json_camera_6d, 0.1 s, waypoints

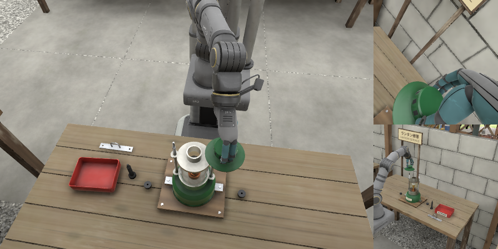R 98 57 605, 2 61 79, -6 79 -61, 51, tips 13 5 105, 18 69 105, 3 69 105. Base. Camera 868, -2 -60 -80
{"arm": {"position": [0.098, 0.057, 0.605], "rotation": [0.998, 0.036, -0.052, -0.060, 0.793, -0.606], "gripper": 0.051, "thumb": [0.013, 0.005, 0.105], "index": [0.018, 0.069, 0.105], "middle": [0.003, 0.069, 0.105]}, "base": [0.000, 0.000, 0.000]}

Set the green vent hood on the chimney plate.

{"arm": {"position": [0.028, 0.026, 0.631], "rotation": [0.994, 0.074, -0.081, -0.108, 0.796, -0.596], "gripper": 0.036, "thumb": [0.014, 0.022, 0.104], "index": [0.018, 0.059, 0.105], "middle": [0.004, 0.063, 0.104]}, "base": [0.000, 0.000, 0.000]}
